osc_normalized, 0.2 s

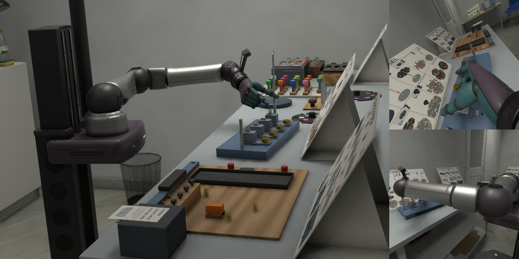R 576 248 130, 87 -22 -44, -25 -97 0, 70, tips 15 -12 123, 15 104 124, 6 43 74, -10 40 66, -21 39 59. Base. Camera 717 -1793 568, -19 95 -25, 98 18 -6

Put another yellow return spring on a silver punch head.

[0.001, -0.024, 0.009, -0.003, 0.007, 0.000, -0.39, -0.002, 0.039, 0.005, -0.002, -0.025, 0.002, 0.000, 0.000, 0.000, 0.000, 0.000, 0.000, 0.000, 0.000, 0.000, 0.000, 0.000, 0.000]
